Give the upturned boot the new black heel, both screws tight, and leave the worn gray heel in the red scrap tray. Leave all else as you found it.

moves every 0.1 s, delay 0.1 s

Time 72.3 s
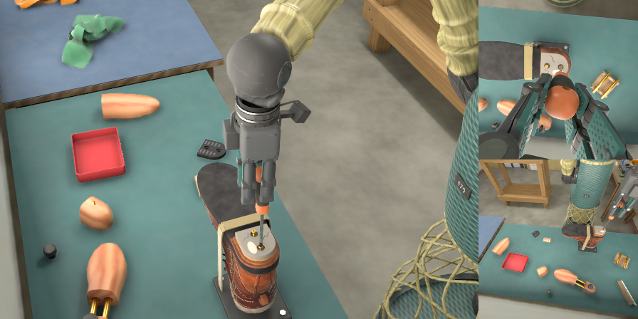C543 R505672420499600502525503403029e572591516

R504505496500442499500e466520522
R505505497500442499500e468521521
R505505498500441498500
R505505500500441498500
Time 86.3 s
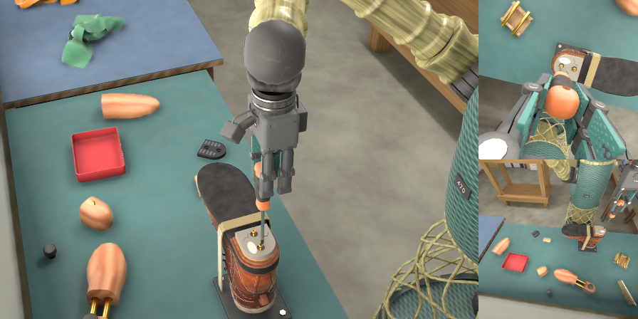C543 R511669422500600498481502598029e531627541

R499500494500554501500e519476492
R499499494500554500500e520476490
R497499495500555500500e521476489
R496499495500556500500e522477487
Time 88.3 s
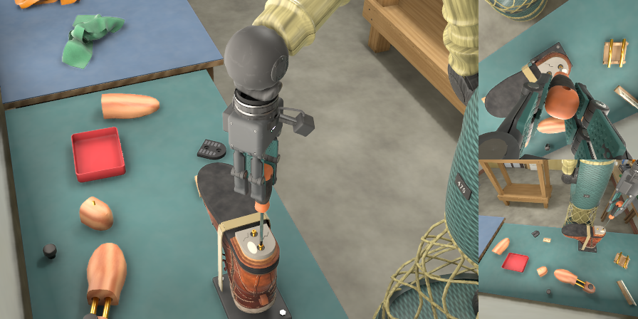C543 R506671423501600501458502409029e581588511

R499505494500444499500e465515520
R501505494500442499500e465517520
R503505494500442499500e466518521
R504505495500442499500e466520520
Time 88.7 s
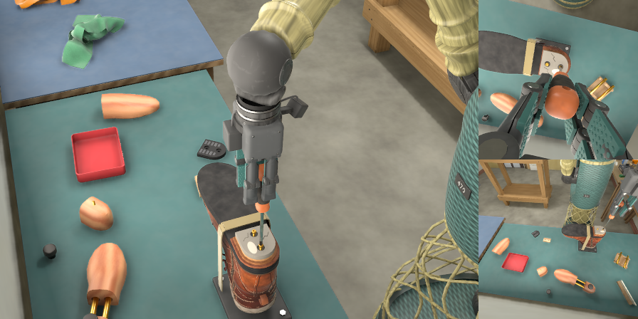C543 R506671420499600502537503407029e569593519

R504505496500442499500e467521519
R505505498500442498500
R505505499500441498500
R506505500500441498500e470524518
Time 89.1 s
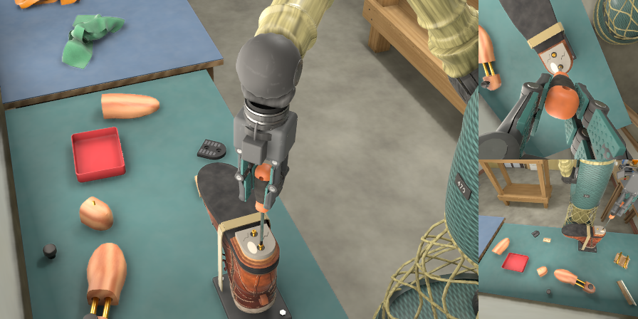C543 R508671418497600502595503469029e557600526

R506505502500442499500e470526518
R505505503500442498500e471526517
R504505504500442498500e472527515
R504505504500442499500e474527514
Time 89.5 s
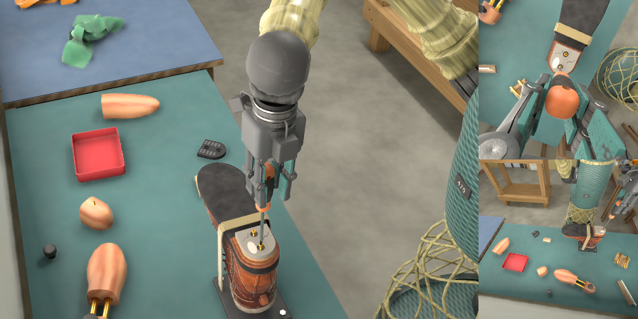C543 R510671419497600500585503553029e546610533

R504505505500443499500e475528513
R502504506500444499500e476528512
R500504506500445498500e477528509
R499504506500445498500e479528508
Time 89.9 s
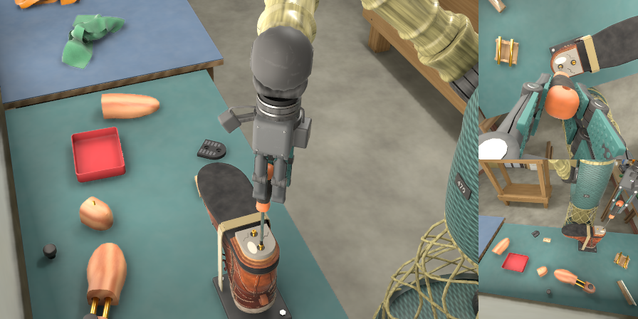C543 R512671421498600498517502599029e536620539

R498504505500445499500e480528505
R497503505500446499500e481527504
R496503504500447499500e483526502
R496502504500447499500e484526501
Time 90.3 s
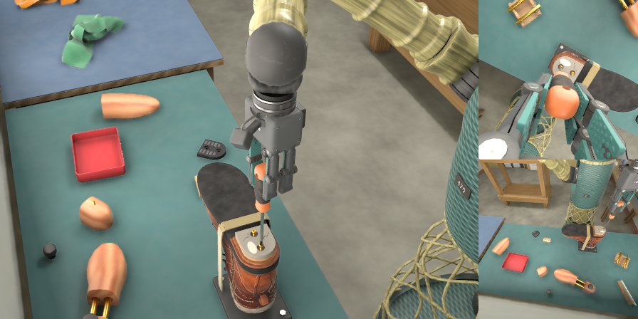C543 R511671423499600498440501580029e529630542

R496502503500457499500e488521500
R497502501500477498500
hold
hold
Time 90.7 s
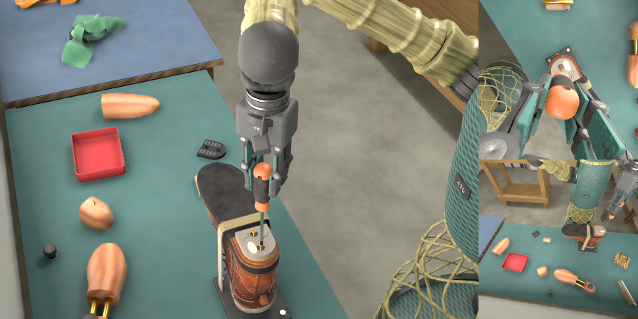C543 R509671425501600499410501543029e524638542

R501500500
R501497500
R500493500
R499489500
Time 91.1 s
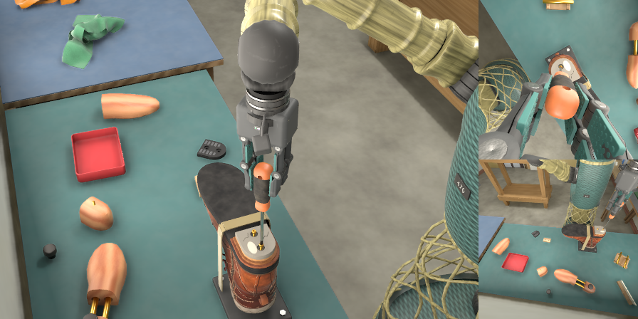C543 R509671424501600499410501543028e525637542

R491484500
R480482501
R465490508e497504500
R453501517500501501500e494511508
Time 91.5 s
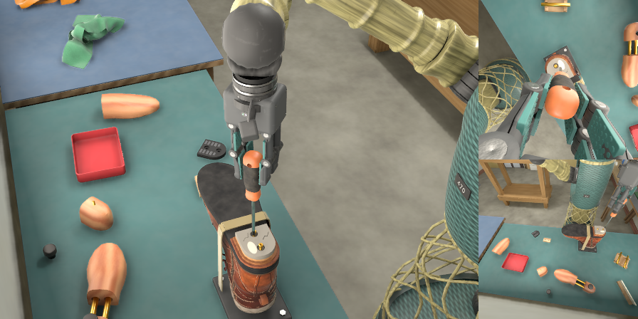C543 R503664425502600499409502542029e525636540

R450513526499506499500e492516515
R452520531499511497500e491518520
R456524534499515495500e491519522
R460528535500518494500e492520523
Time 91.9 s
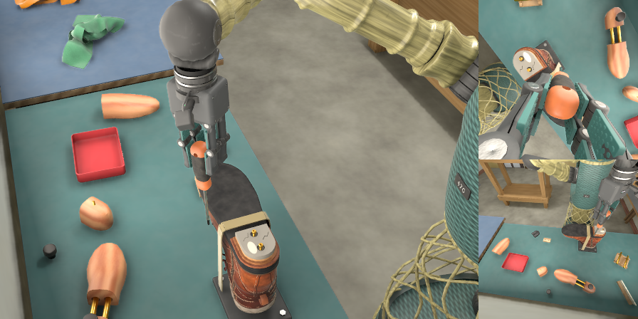C543 R482670437506600497415506553029e522642545

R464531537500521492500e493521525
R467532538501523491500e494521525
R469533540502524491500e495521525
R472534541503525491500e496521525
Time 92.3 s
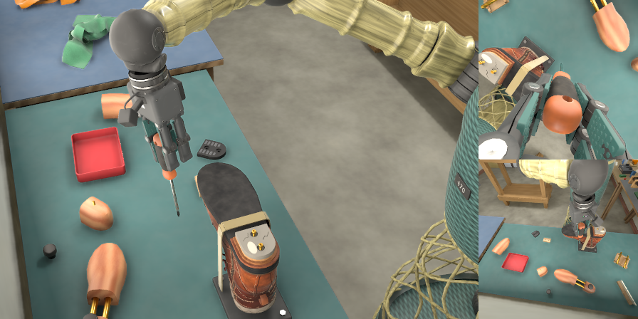C543 R466684454517598494438516577027e519652556

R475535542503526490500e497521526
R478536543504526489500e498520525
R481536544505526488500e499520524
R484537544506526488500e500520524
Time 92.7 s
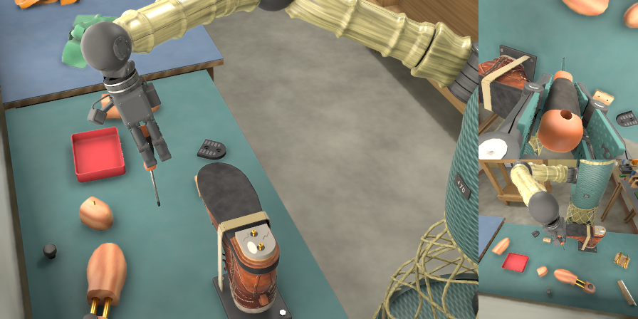C543 R456700473530595489476518595027e517661567

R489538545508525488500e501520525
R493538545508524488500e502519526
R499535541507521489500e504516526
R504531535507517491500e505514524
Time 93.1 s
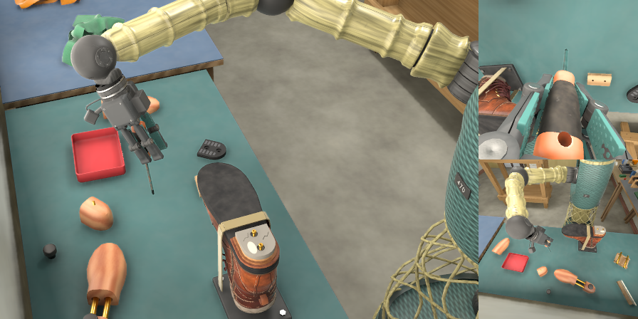C543 R451717493542589485516509598026e518670578

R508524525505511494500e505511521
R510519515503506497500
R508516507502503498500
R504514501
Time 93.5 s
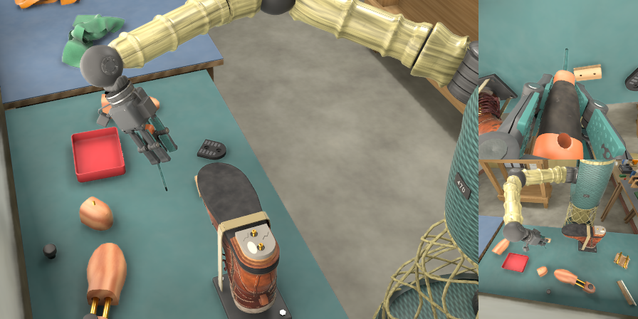C543 R455728503547587484532500595026e520675588

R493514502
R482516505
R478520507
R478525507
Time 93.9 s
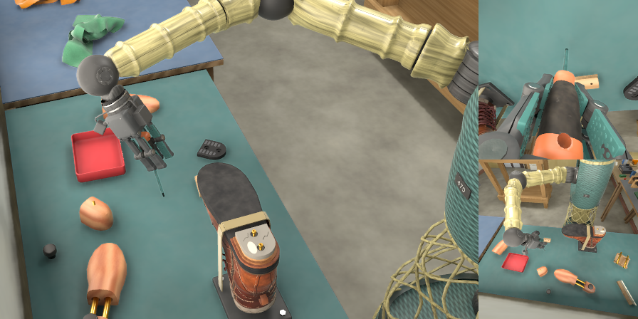C543 R450735505548586484532500595026e519678587

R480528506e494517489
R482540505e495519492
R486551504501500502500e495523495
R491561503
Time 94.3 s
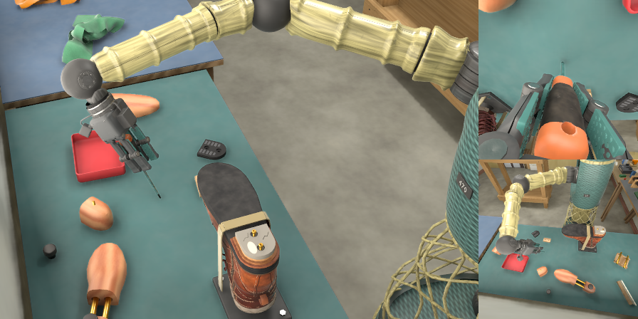C543 R442738508549585483532501595027e515682580

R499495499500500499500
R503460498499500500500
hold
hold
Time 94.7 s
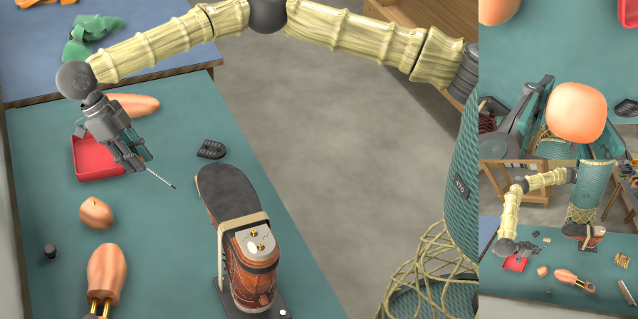C543 R440740508549586482532501595025e515682578

hold
R499509508498501495500
R501514515497503492500
R499522519497504490500
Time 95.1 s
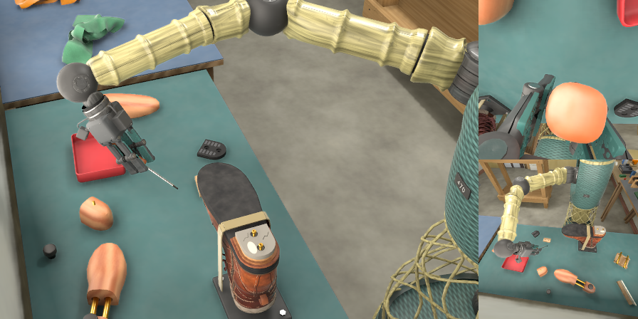C543 R440742510552583480533502594025e515684579

R498523521497503489500e496527498
R499521517497502490500e497526496
R500520512498502493500
R499517506
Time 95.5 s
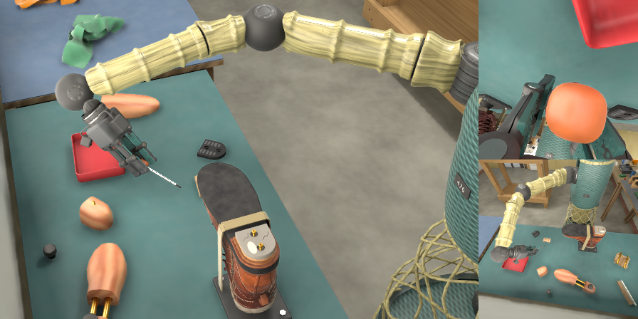C543 R439753519563573473538501593025e514695578

R498515503500500499500
R499512501
R499509500
R500507500
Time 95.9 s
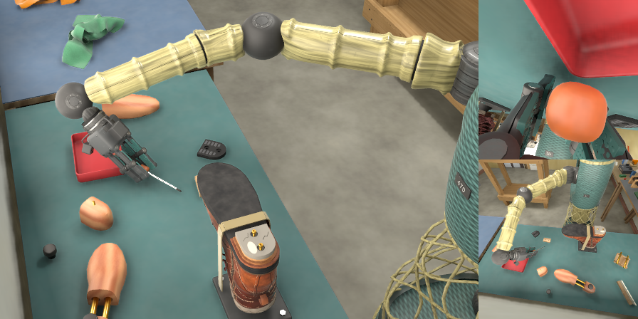C543 R438758520566570472538501592025e513699576

hold
hold
R500499500500500500500
hold
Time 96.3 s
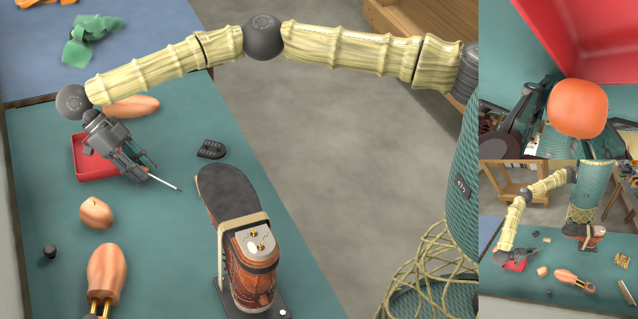C543 R438759520566570472539501592025e513700576

hold
hold
R501499499500500500510
R500499499500500500509
hold
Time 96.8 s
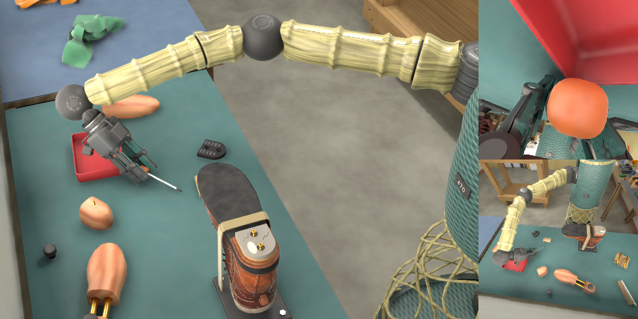C543 R438759520566570472538501592031e513700576

hold
hold
R501500500
hold
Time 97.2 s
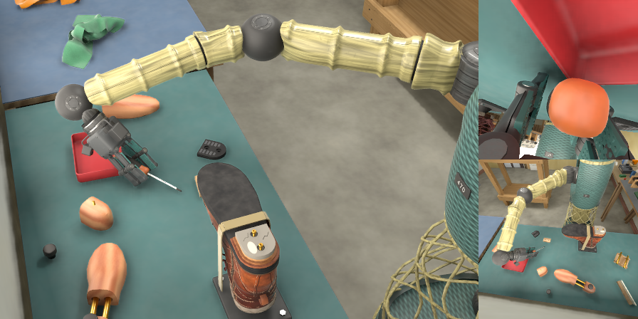C543 R438759520566570472538501592037e513700575

hold
R496496501503500507507
R493493502506501512500
R492489504506501513500
R491491504506500513500
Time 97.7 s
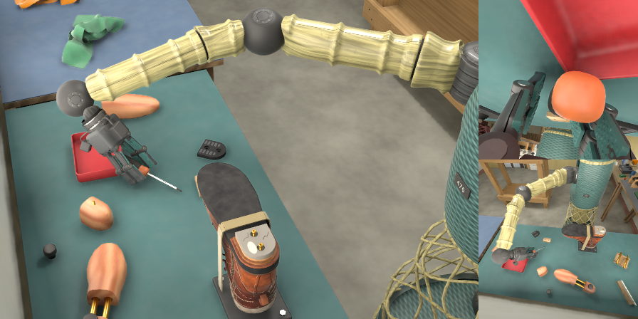C543 R437758521559577475539500592044e514696578

R491490503506500513500
R492490503505501512500
R496493502503501508500
R499498500501500503500
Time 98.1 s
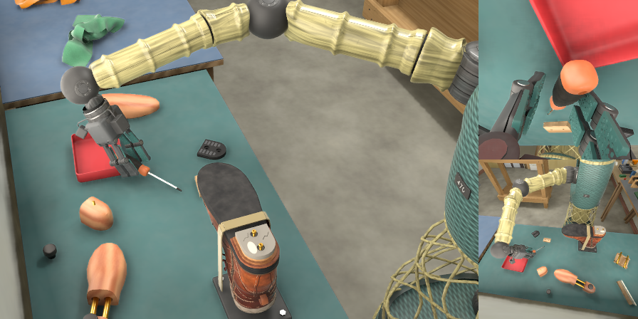C543 R433754523543589482540499592044e516688583

hold
hold
hold
R500499499500500500460
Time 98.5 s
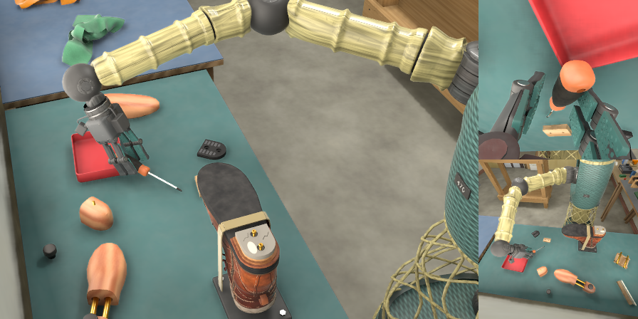C543 R432754523541590483540500592044e516687584

R500499499500500500460
R501500500500500500460
hold
hold
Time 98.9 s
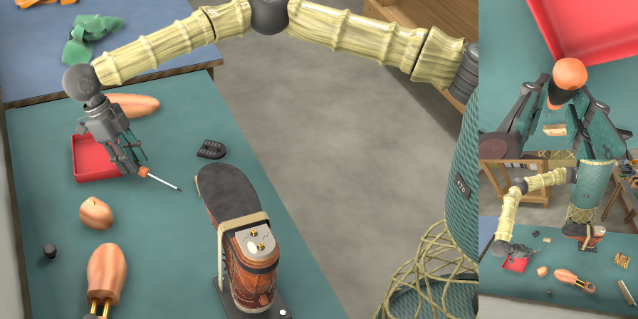C543 R432754523541590483540500592030e516687584

R500499499
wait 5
R502494497499499498500
R504490492499498496500
R509492481498497494500e495503487
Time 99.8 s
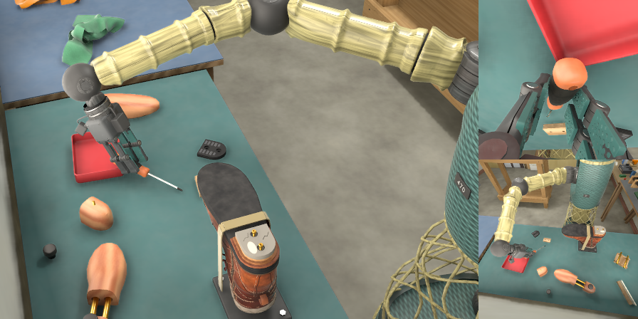C543 R433753522542589482539500592030e516687584

R514498472497496492500e494508484
R515504472497496492500e493512484
R512508476497497492500
R507512486498498495500
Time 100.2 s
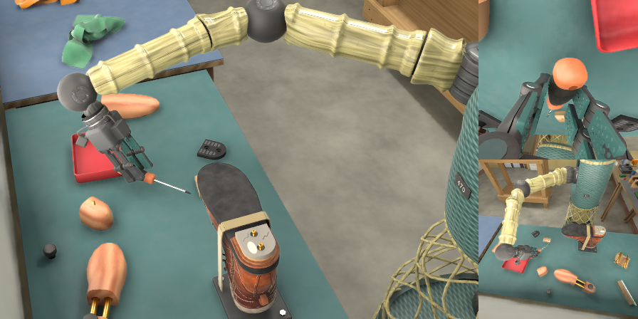C543 R438752512552584482534499594030e514689577

R503516494499499498500
R502514498
R501510499
R500505500
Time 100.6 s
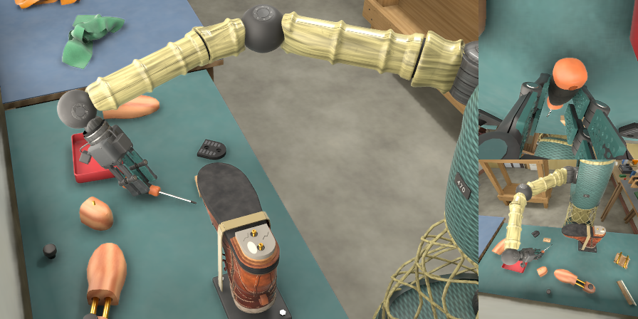C543 R439758508556581481532500595030e513693574

hold
hold
R501500500500500500524
hold
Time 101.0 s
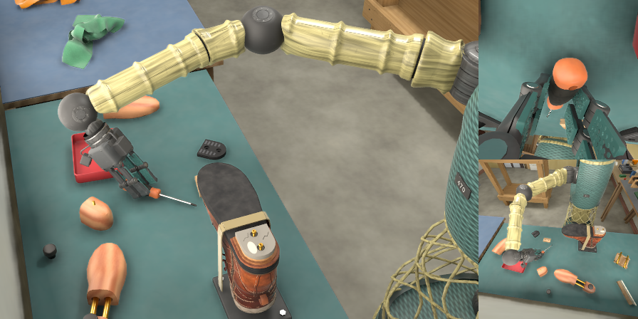C543 R439759508556581481532500595030e512694574

hold
hold
R500499499
hold
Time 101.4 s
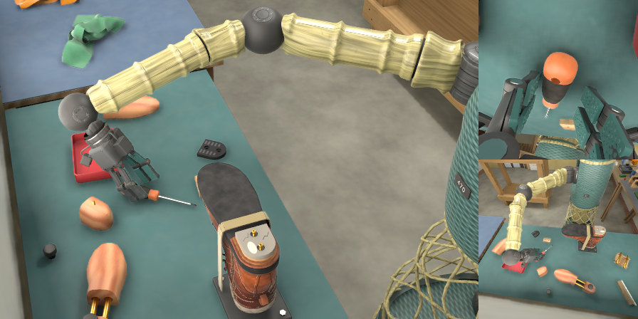C543 R440759508556581481532500595054e512694574

hold
hold
R498493501500500500515
R496485501
R495477500
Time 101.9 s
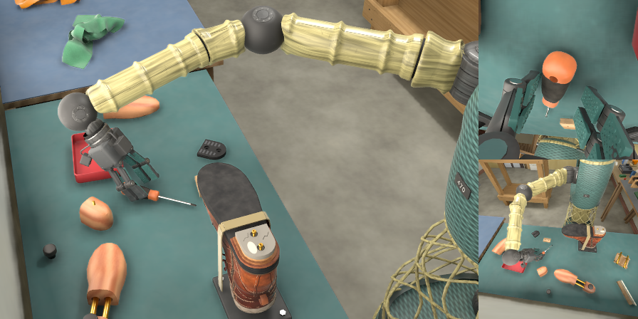C543 R439758509556581481532500595060e512694574

R496470497502501501500
R501461490503503502500e501480499
R509454481505505503500e504475503
R516453473506507504500
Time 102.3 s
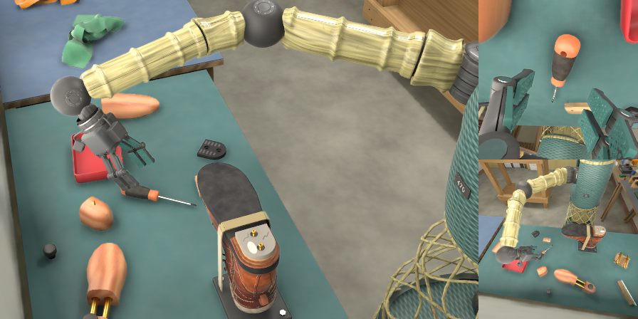C543 R437748508555581481534499594069e513687572

R522457467507508505500
R527461464507509505500
R530464461507509505500e507469500
R531468461507510505500e507472498
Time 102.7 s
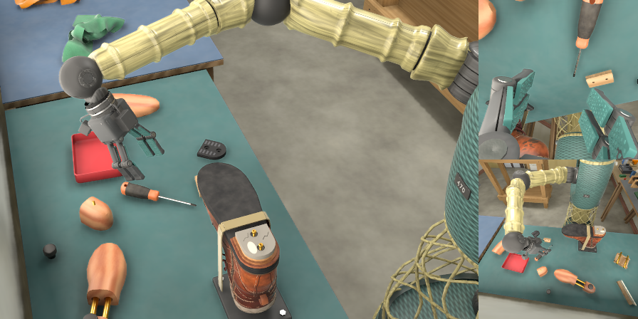C543 R447727493546587485546491588069e516672574

R532471459507510506500e507471495
R534473459507511506500e507470492
R535475458507511506500e508470488
R536477458506511506500e508470485
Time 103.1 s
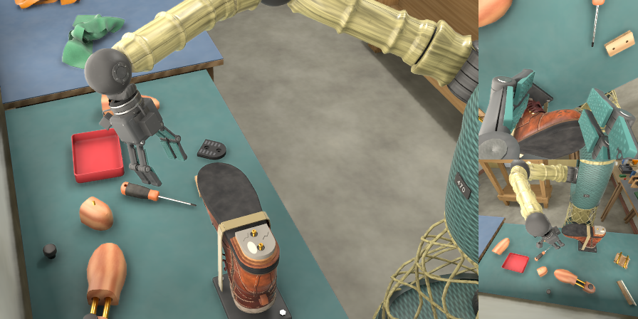C543 R461713475535593488560487579069e519659572

R536478457506511506500e509470482
R536479458506511507500e509470479
R537481457505511507500e510470476
R537482457504512507500e511469474
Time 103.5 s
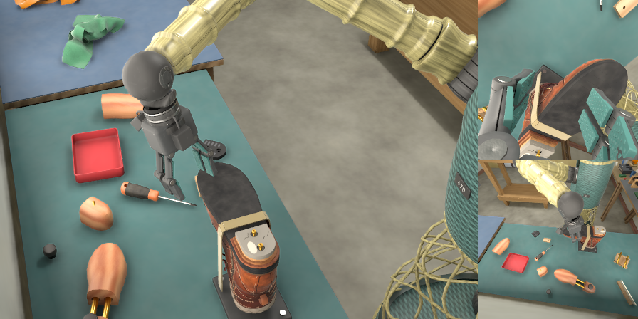C543 R476704456524597493574487566069e523645564

R538484457505512507500e513469470
R539486457505512507500e515469467
R538488458504512507500e516470466
R535491462503511507500e516472467
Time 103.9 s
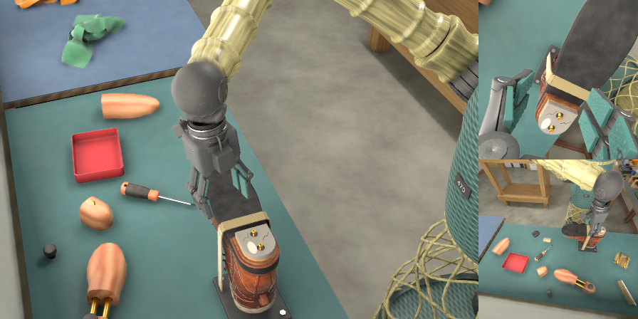C543 R493697437512599497586491550069e529631550

R531495467502510507500e516477470
R524502476502508505500e512485477
R516506485501506503500
R507505493500503502500
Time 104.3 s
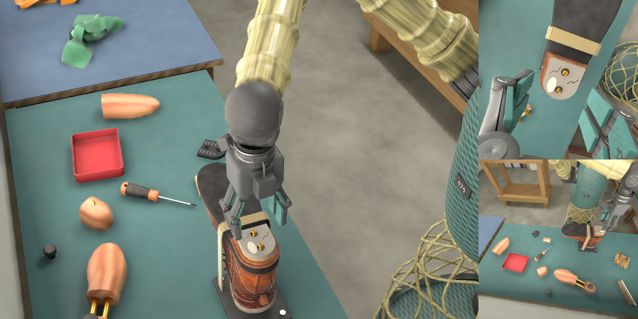C543 R506695423501600501593498536069e535621537

R502502499
hold
hold
hold
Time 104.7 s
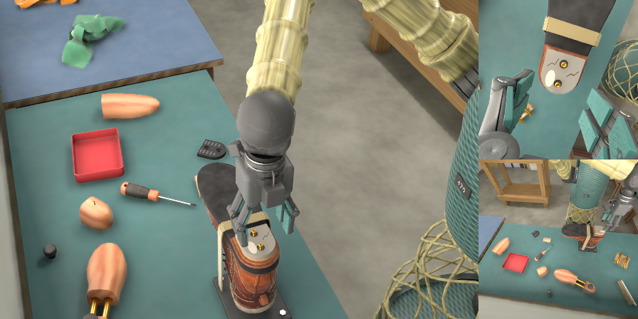C543 R508696421499600501594500534069e536620535

hold
R499508503
R497517507
R496521508
